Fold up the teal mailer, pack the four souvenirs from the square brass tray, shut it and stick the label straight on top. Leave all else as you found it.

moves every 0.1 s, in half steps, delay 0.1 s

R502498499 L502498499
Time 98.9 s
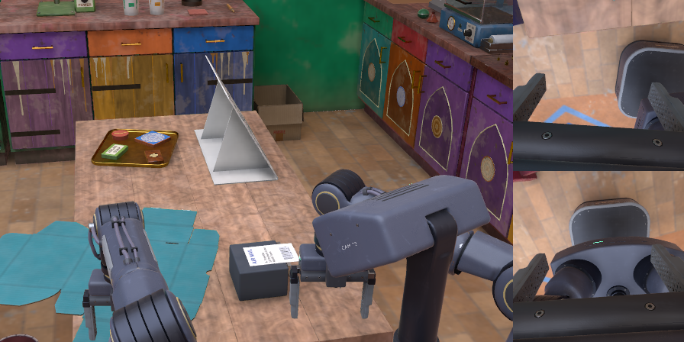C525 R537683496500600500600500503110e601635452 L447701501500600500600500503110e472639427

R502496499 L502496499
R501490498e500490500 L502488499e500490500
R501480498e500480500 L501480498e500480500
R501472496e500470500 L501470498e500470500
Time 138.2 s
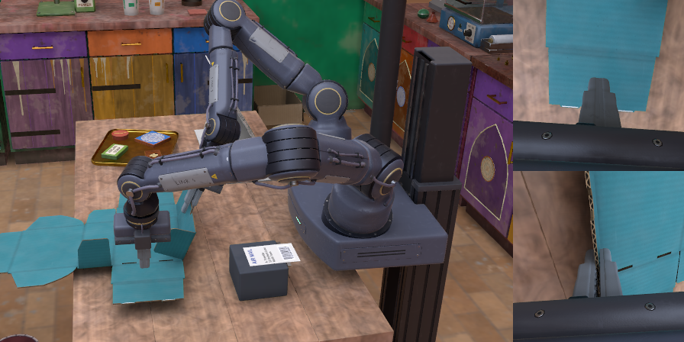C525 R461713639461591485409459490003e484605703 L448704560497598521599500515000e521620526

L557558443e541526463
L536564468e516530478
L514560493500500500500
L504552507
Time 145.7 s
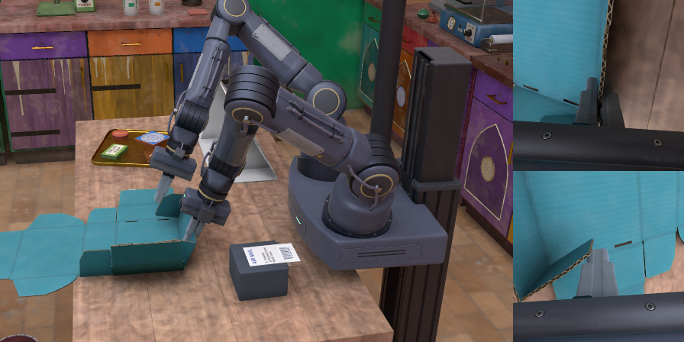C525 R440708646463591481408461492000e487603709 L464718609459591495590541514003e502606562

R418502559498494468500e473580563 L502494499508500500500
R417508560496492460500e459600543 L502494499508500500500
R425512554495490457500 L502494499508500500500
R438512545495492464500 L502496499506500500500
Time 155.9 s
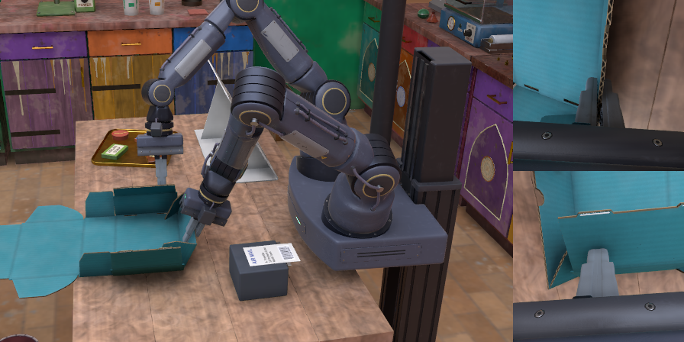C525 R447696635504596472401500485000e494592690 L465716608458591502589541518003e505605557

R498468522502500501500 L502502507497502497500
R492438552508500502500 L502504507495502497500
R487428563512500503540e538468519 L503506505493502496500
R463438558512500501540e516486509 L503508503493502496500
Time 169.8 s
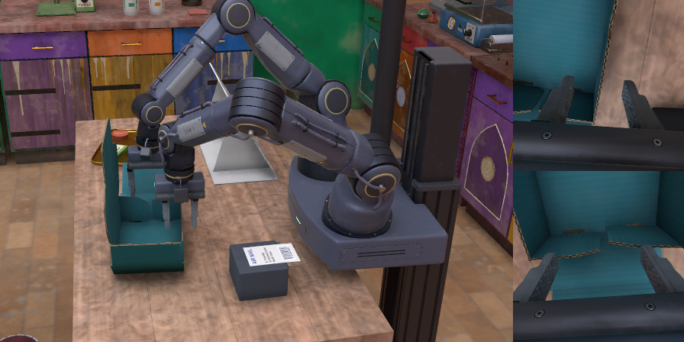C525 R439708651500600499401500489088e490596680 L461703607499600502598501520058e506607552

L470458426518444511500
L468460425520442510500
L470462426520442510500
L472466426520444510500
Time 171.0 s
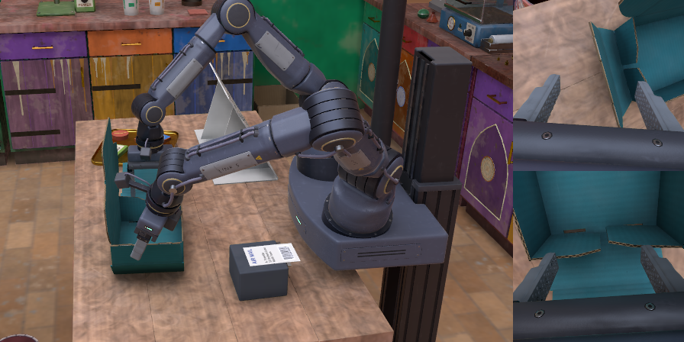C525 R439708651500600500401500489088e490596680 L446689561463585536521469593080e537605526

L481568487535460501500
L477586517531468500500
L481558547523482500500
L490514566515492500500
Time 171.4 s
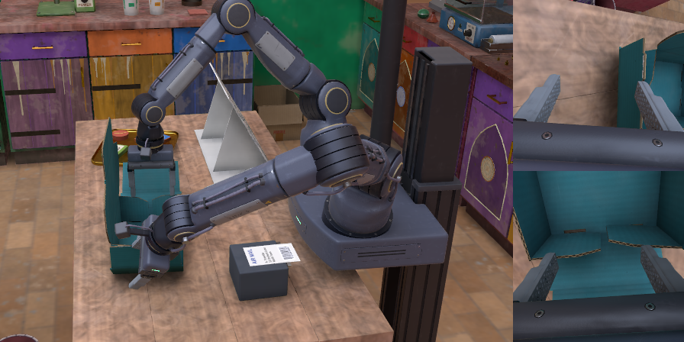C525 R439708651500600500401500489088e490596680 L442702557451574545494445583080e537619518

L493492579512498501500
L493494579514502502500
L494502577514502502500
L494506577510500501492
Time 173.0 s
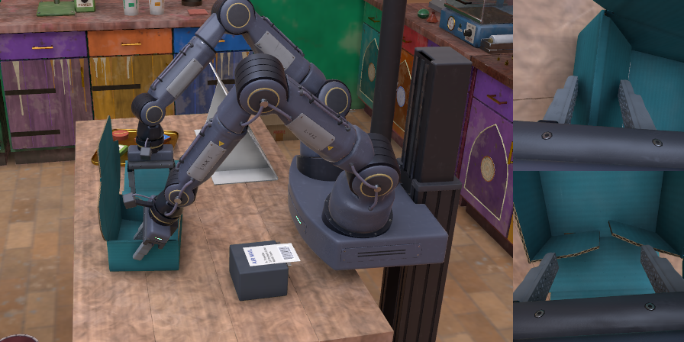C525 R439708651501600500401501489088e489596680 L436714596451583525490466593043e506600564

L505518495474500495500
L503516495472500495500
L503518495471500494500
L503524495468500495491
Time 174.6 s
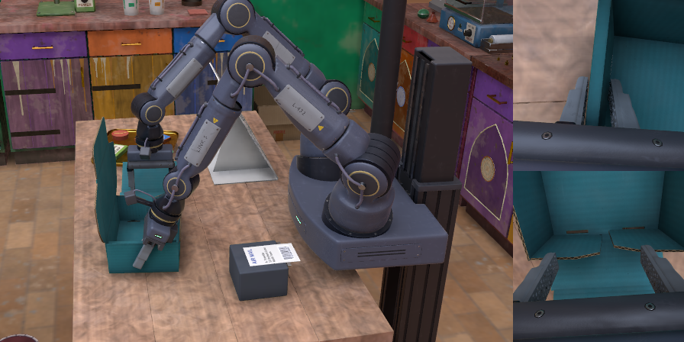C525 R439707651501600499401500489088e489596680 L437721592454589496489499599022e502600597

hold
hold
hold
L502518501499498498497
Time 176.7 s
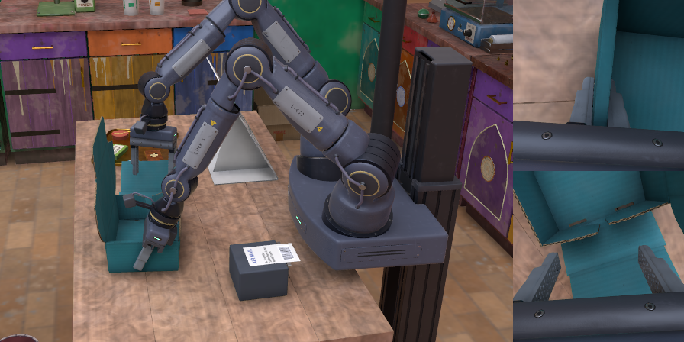C525 R439696658495599490402497520080e498588689 L437723592456590496490500599009e500602597

R500474546478558504500
R496478546476556504500
R493486550475554501500
R487496555471552498500
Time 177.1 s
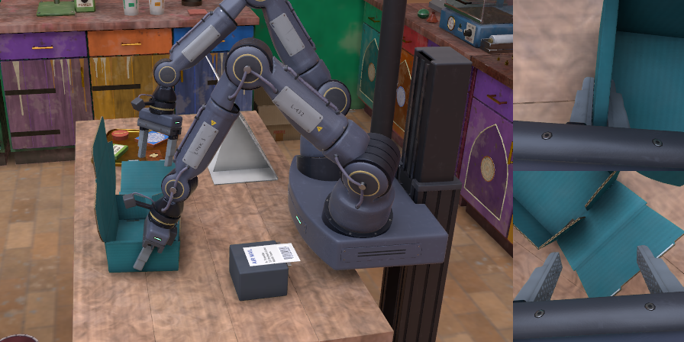C525 R438690667484596478420501560080e505584698 L437723592456590496490500599009e500602597

R482502559468550495500
R479508563464548494500
R476510564464548496500e496522553
R475514562462548496500
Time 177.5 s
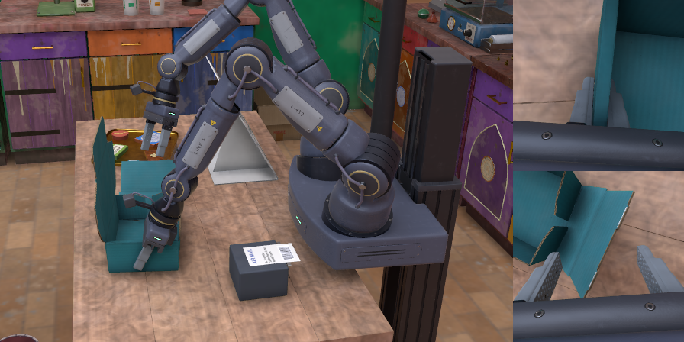C525 R435691680476590464448520583080e507585710 L437723592456590495490500599009e500602597

R474522551462548494500
R467548528464544494500
R463570498467536493500
R467566468472528495500
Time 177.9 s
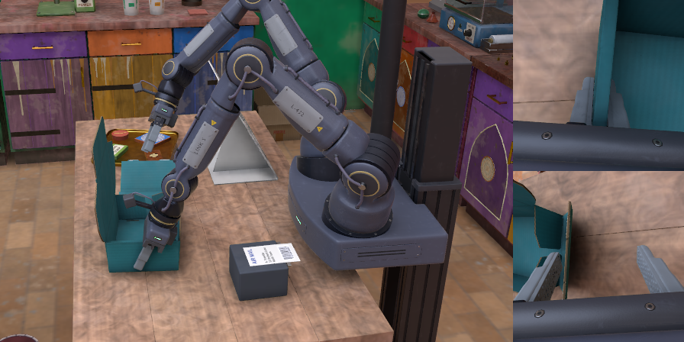C525 R428697691464579451479545587080e503593721 L437723592456590495490500599009e500602597

R475544448478518496500
R491510435484508498500
R502484432488502499500
R509482422488500499500
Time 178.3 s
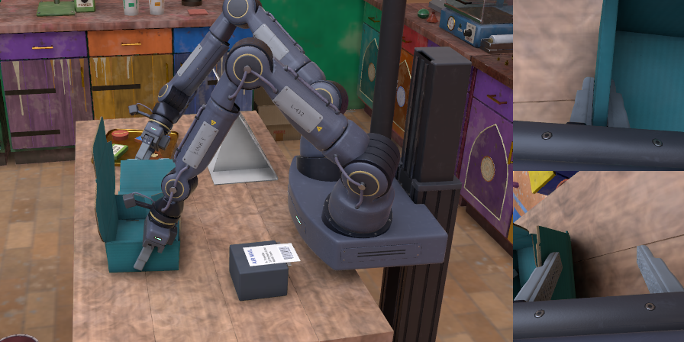C525 R423706682459571443494560580080e495603726 L437723592456590495489500599009e501602597

R508494417485500500500
R508498424487500501500
R508502425492500500492
R508506424502498501500
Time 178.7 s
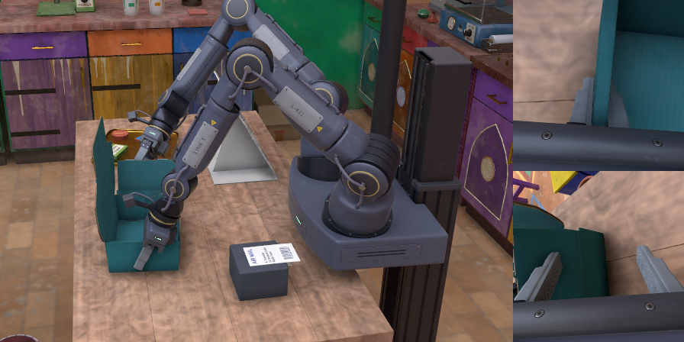C525 R424704666459566437495568573080e493605726 L437723592457590495489500599009e501602597

R508510424510498501487
R508514424522500502500
R507516429531500502495
R508520446532498503500
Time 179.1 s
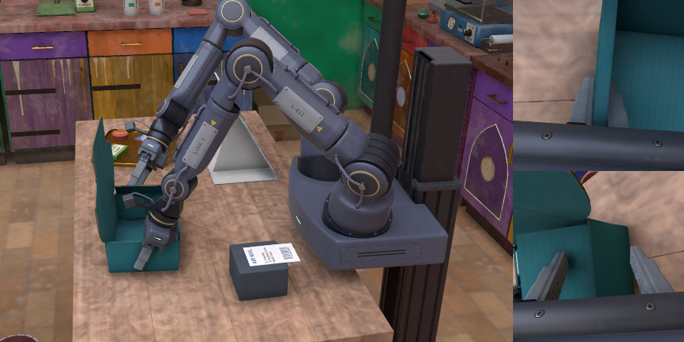C525 R425707652459570442495562578066e488606719 L437723592457590496489500599009e500602597

R504526476531500502493
R503528495528500503500
R503532497525498500491
R502530499521498499500
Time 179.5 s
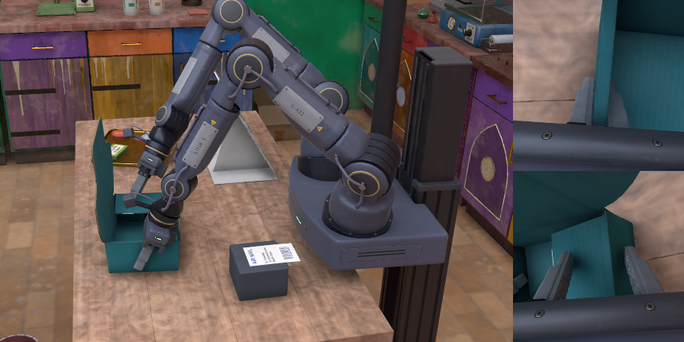C525 R426710645457579456494545589054e487601699 L437723592457590495489500599009e500602598

R502530499521498499490
R502526501521500499500
R503522497521500499500
R502518501523500500500
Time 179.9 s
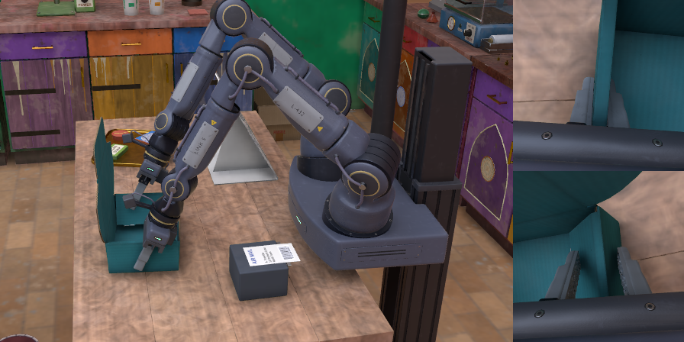C525 R426714646456586472493528596039e488598681 L437723592457590495489501599009e500602598

R501518502527498501497
R501520502531498502500
R499524502531500502493
R498522508529500502500
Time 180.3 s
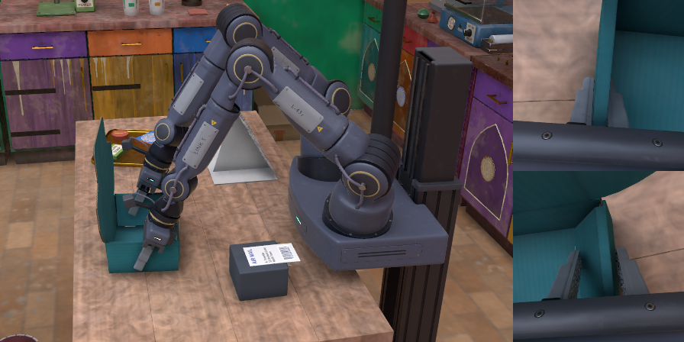C525 R426718646455589489492509599036e495600656 L437723592457590495489500599009e501602598

R500522508524500502490e535554400
R499516510516500502500e521540439
R498516514510502501490e507528467
R500516515504504499500e496516491
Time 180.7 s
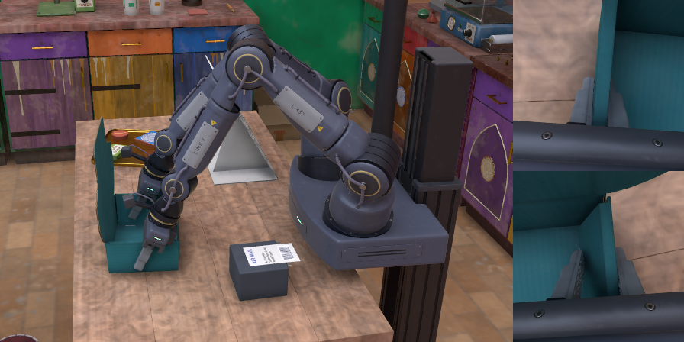C525 R426720648454589501491494599030e501607639 L437723592457590495489500599009e500602598

R500516515501504498490
R500516515497504497490
R500516515494502498490
R501514513498502499491
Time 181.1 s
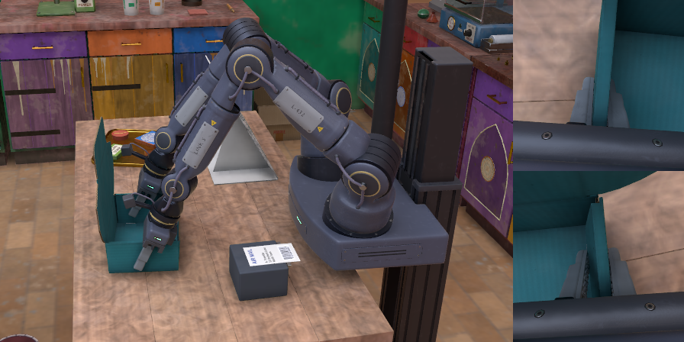C525 R426720648454589497491499600019e498604646 L437723592457590495489500599009e500602598

R501514511502502499492
R500514506504502499493
R500514508502502499494
R500514508502502499494
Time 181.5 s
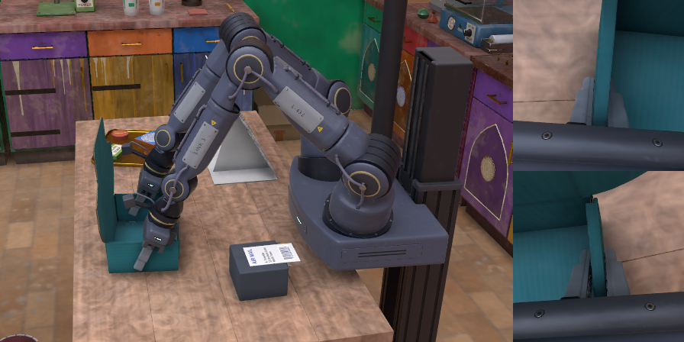C525 R425720649454589495491501600013e496602650 L437723592457590495489500599009e500602598

hold
R501514504502502499495
R501514504501502498495
R501514504501502498495
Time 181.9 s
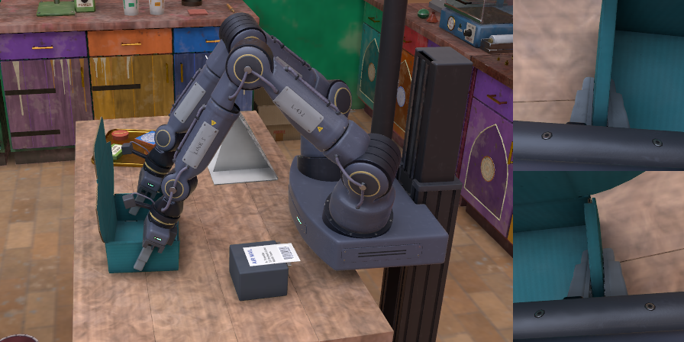C525 R425720650454589496491500600009e496603650 L437723592457590495489500599009e500602598

hold
hold
R501524502501504498507 L501514502501500504507
R502532501 L501510502
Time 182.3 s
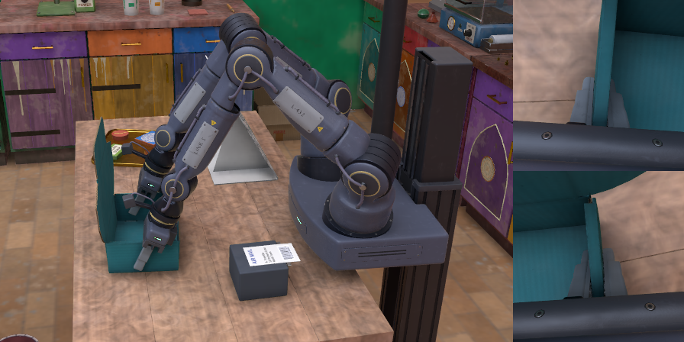C525 R425720650454589496491500600009e496603650 L437723592457590495489500599009e500602598

R502540501 L501516502
R502542501500502500507 L501522502
R500532500 L501528502
R500534500 L501534502
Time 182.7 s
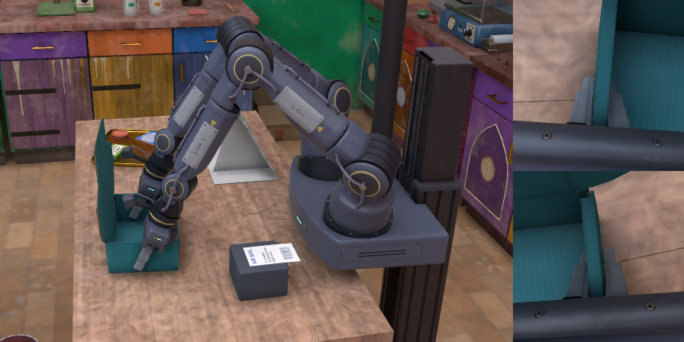C525 R426723650455589496492500600010e494605650 L437723592457590495489500599009e500602597

R500534500
hold
hold
hold
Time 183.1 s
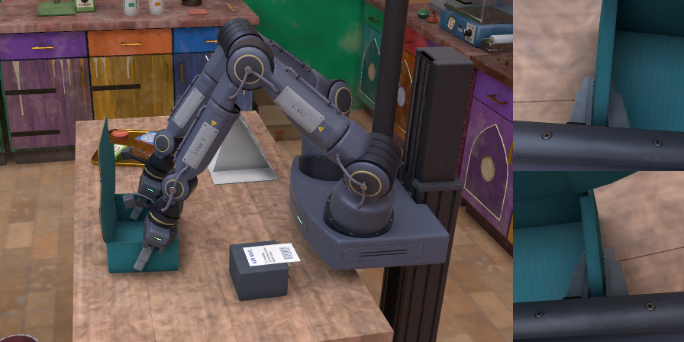C525 R426723650456590496492500600010e494606648 L437723592457590495489500599010e500602597

hold
R500520500499498502492 L501522502499502504492
R499506504 L502508507
R500490525499496502500 L502492530501500504500
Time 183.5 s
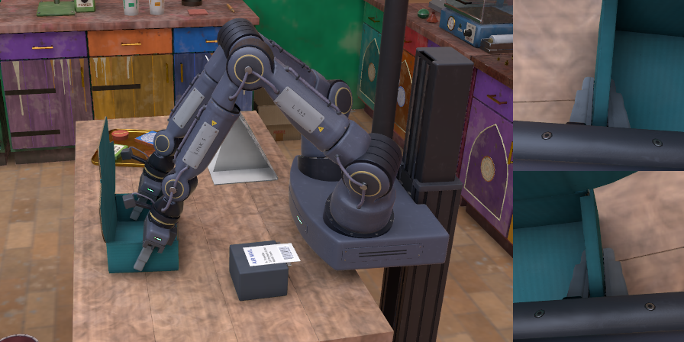C525 R426723650456590496492500600010e494605648 L437723592457590495489500599009e500602598

R499478551499494504500 L503480557
R499476574499494502500 L505478580499498504500
R498488584500494500500 L508490591
R496498590501494498500 L505500595500498500500
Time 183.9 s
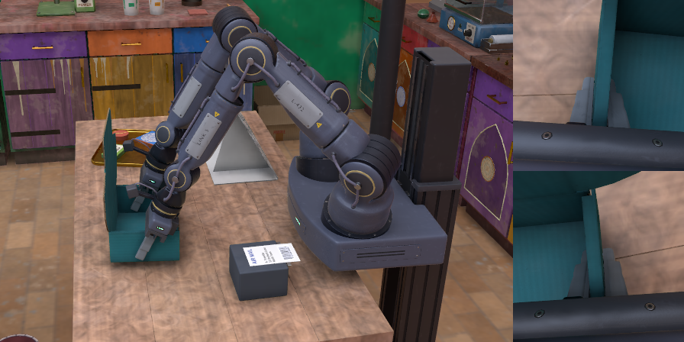C525 R425720659454589495489500599009e491600663 L437720601455589494487500599009e504600608

R496500590 L505502595502498501500
R499500589501496498500 L506502593502498501500e523518568
R499502587500496500500 L507502589499498502500e523520566
R500512577500496500500 L505512580e519528561
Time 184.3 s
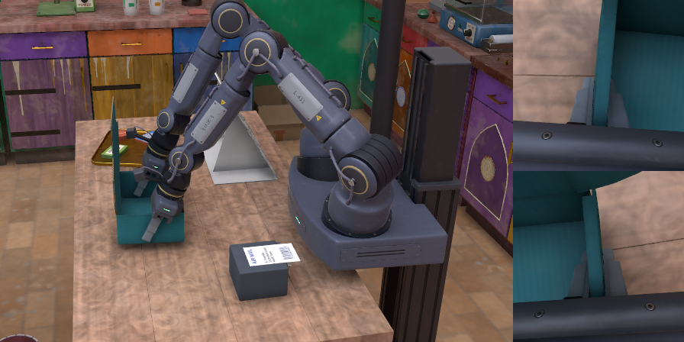C525 R424720676455589494486500599009e488598686 L438720618456589493484500599009e509603625

R500522562 L505520566499500502500
R499526535501498498500 L504526538
R501524511 L503526513
R501500490 L503498490499498502500
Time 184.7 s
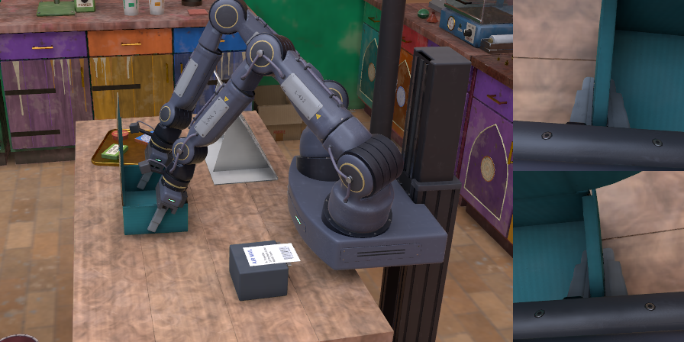C525 R424722692455589493484499599009e487600699 L439723635456590493483500599009e512608634

R501498490497500503500
L499496496
hold
R501498496500500500500
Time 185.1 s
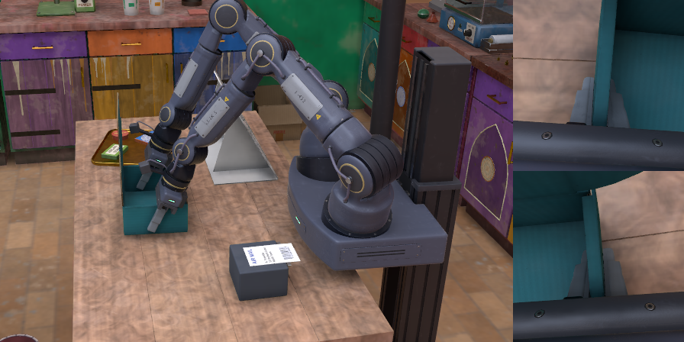C525 R424722691455589493483500599009e487601701 L439723634456589492482500598009e513608635

R503502497500500500521 L501502496500500500521
R502510499 L501510498
R502518499502500499500 L503518497496500501500
R500524500508498500500 L504524493492500500500
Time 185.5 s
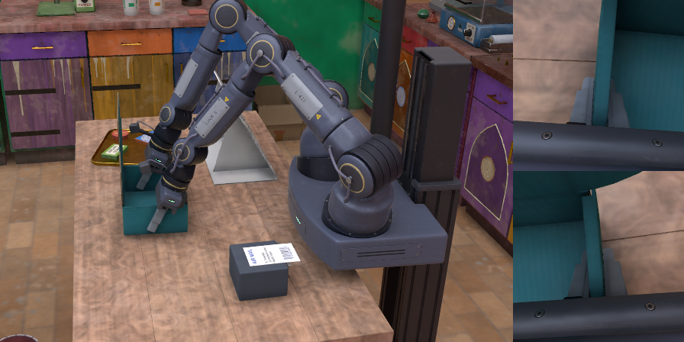C525 R424723691455589492484500599009e486601700 L439723634456589492483500598016e512608635

R498524501513498506500 L505528489486500498500
R497524503515500506500 L505528489484500500500
R498518501511500505500 L503520490485500500500
R499506496501500504500 L501504496495500503500
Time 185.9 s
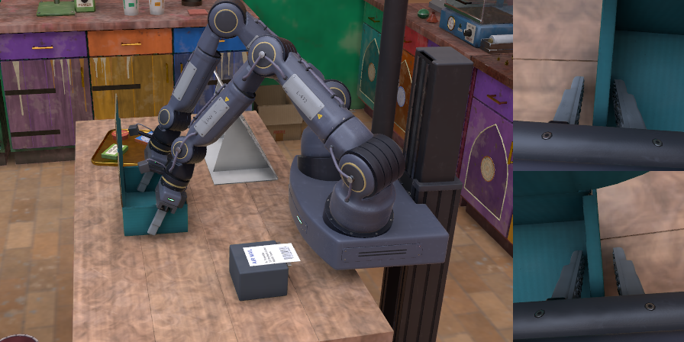C525 R424723692456590498483493598030e485601691 L439723633458590487483506598030e513610638

R504482493493500502500 L504476501505500505500
R518446495492500500500 L511430505510500503500
R534410499493500496500 L522392502509502496500
R548394500494500492500 L532380490508506492500
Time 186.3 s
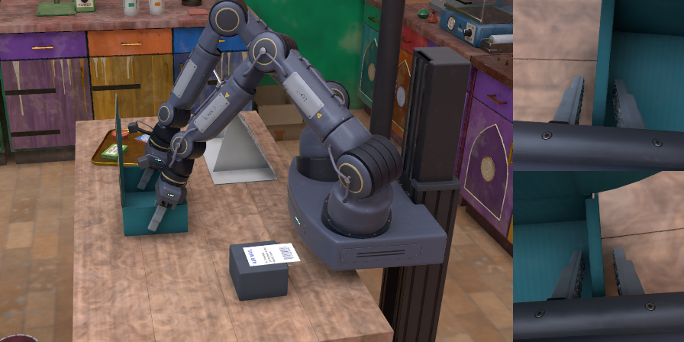C525 R425719692457590497483495598030e489597690 L440717634459590488483505598030e516605634

R543396501494502490500 L531400463503516490500
R531396502496502493500 L525434424494532492500
R518388503499500496500 L523458390486546492500
R508388500501500498500e569464469 L524472380483550493500
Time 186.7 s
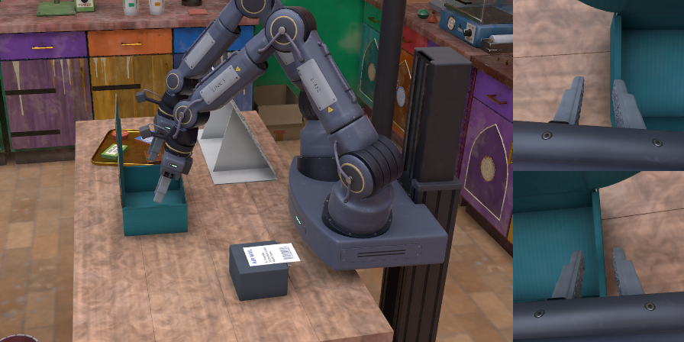C525 R433697692462592493483500599030e505583683 L446696626464593494496505600030e522588616

R502394499e559474474 L524472380485550494500
R501412498e545482485 L524472380485552494500
R502438501 L524470380483552493500
R502468501 L523470378483552493500
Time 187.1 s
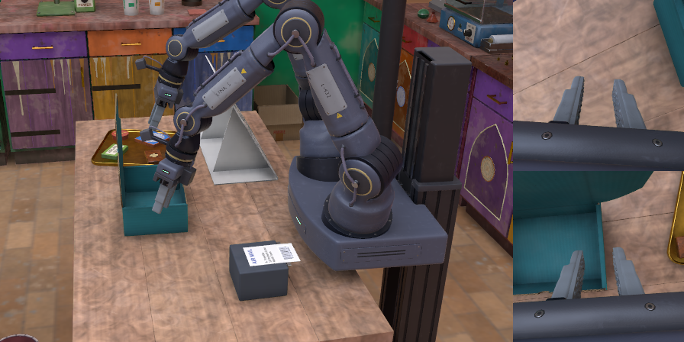C525 R434675692463593493483500599030e519577678 L450690600466594497534515593030e526580591

R502490501 L522470380483552493500
L524472380483552493500
L524470380483552493500
L525470378483554493500
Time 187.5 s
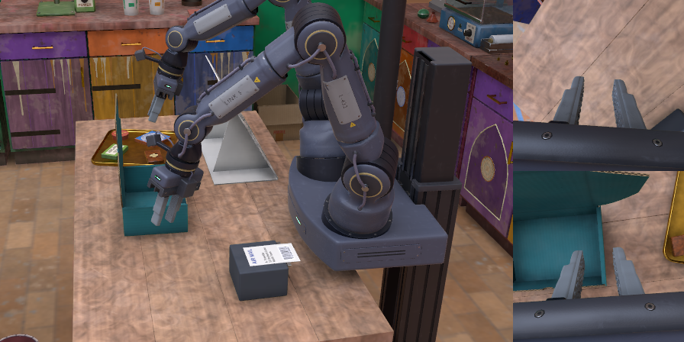C525 R434671692463593494483500599030e521576678 L455684574470595497566523571030e534579570

L523470378483554495500
L524472380483552495500
L522472388485548494500
L519476408487542494500
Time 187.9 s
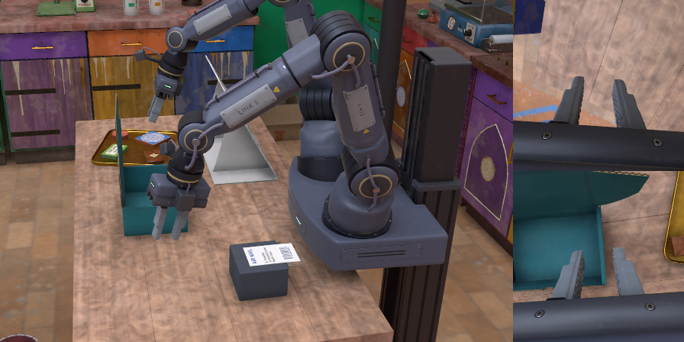C525 R434671692463593494483500599030e521576678 L460678548473596497589527537030e542580558

L513484435490530497500
L508492469494516498500
hold
L501498502
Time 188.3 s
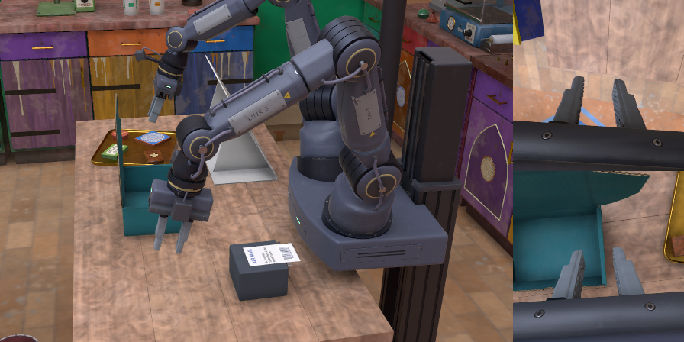C525 R434671692463593494483500599030e521576678 L463674533475597496595526515030e545581554

hold
hold
hold
B497495500
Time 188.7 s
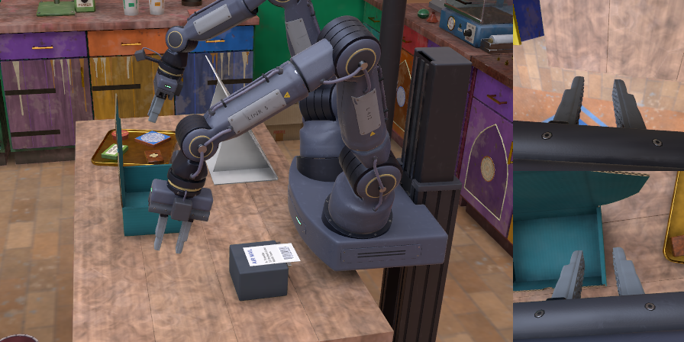C525 R434671692463593494483500599030e521576678 L463674533475597496596526515030e544581554

B490486501
B481474502
B474464503
B468456503
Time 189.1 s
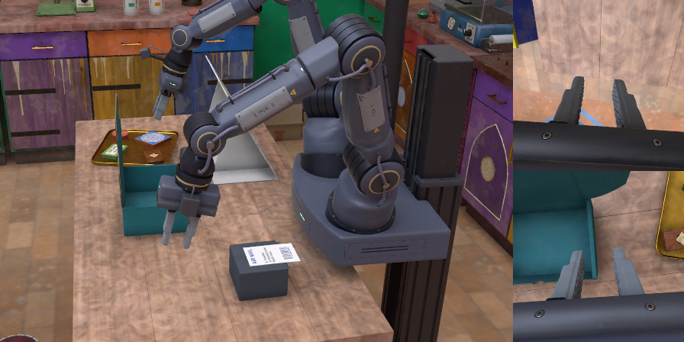C525 R438671700463593494482500598030e524576684 L467675541475597496596525515030e548580560

B465452503
B464451504
B465452504
B470459503
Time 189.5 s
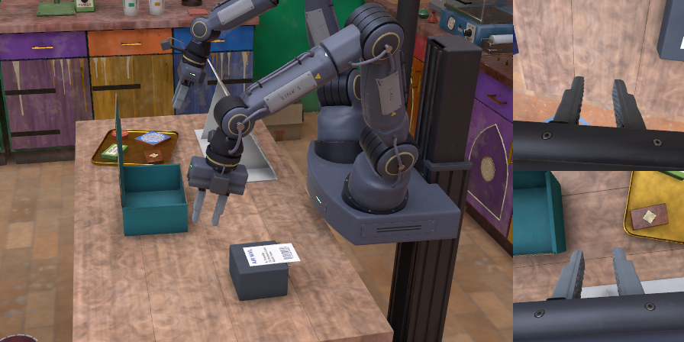C525 R449671721463593493481500598030e535576706 L480674563475597495595526516030e560581582

B476466502
B483476502
B491487501
B500493500
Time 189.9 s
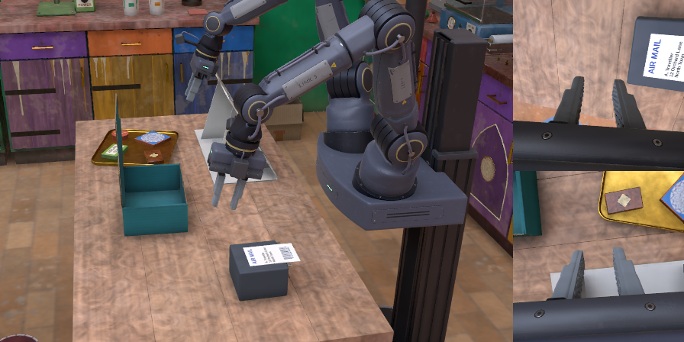C525 R456671736463593493481500598030e542576722 L488674578475597495595526517030e569581598

B507486501
B514472502
B520459503
B524452503
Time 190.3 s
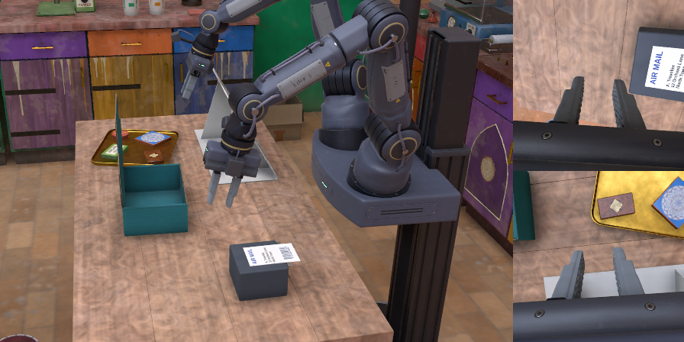C525 R451671741463593493480499598030e539576728 L483675583475597495595526517030e565581604

B525449503
L503500497 B524450503
B522455503
B518464503
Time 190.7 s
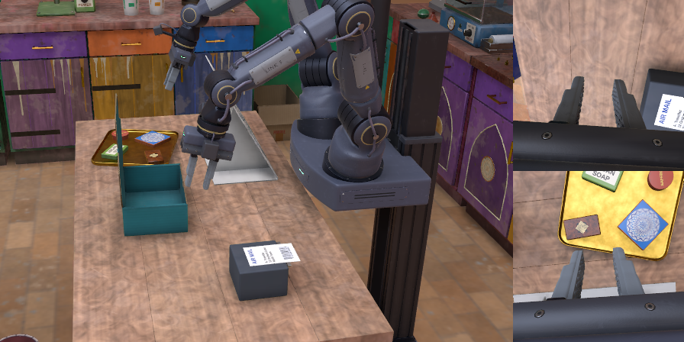C525 R436671760463593492479500598030e525576746 L470675602475597495595525518030e552581623

B511478502
B504491500
hold
hold
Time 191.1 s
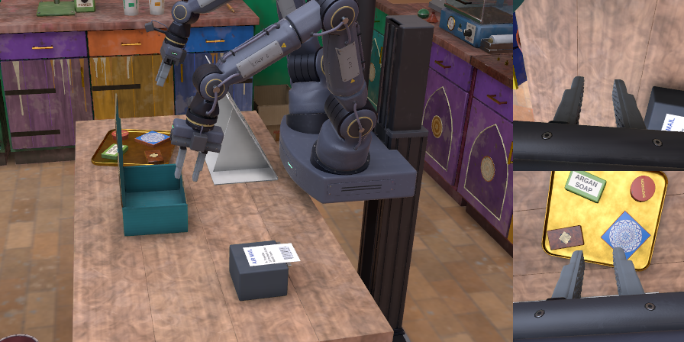C525 R430671767463593492479500598030e518576756 L465674609475597495595526518030e546581632

hold
hold
hold
hold
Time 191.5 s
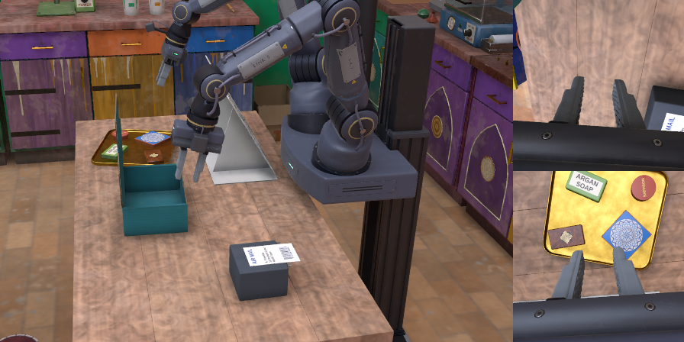C525 R430671766463593492479500598030e517576756 L465674609475597495595526518030e546581632

R501502502500498500540 L502498501500500500510
R499522512501486498540
R494544523503474495540 L502498501
R489566534506462491540
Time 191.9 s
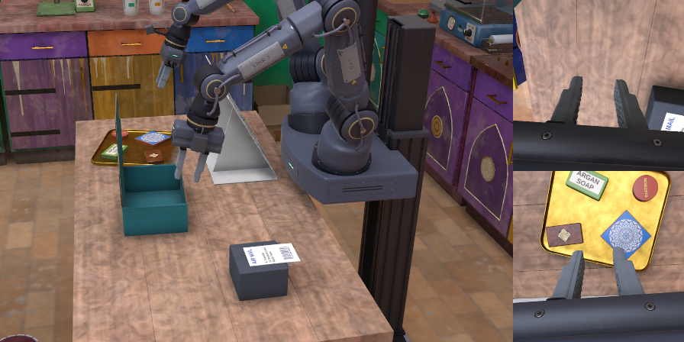C525 R430675768465593490472500596030e516577757 L465674609475597495595525518040e546581632

R487580540507452489540 L504498499
R486588546507446489540
R486586544506446491536e420554536
R488590544506446491500e419564532 L504500499
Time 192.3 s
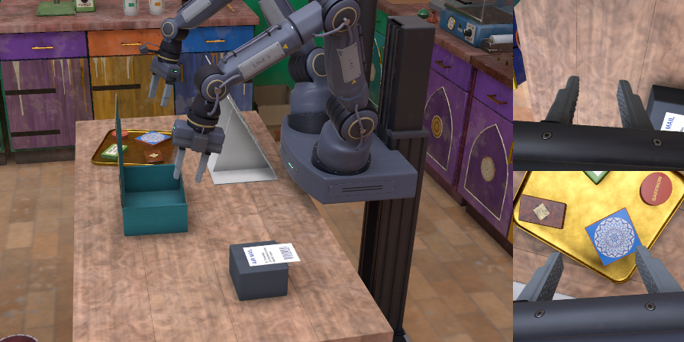C525 R427692776477596485441498581084e500584766 L465674608475597495595525518040e546581632

R487586542506450491500
R490576528504466493500 L504498499499498502500
R493560511501482496500
R498534499 L504498499
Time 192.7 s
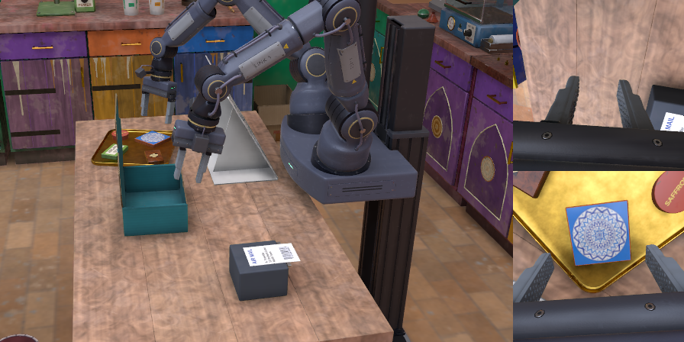C525 R424710783488598483419500559098e485597772 L465674608474597494595526519040e546581632

hold
hold
hold
hold
hold
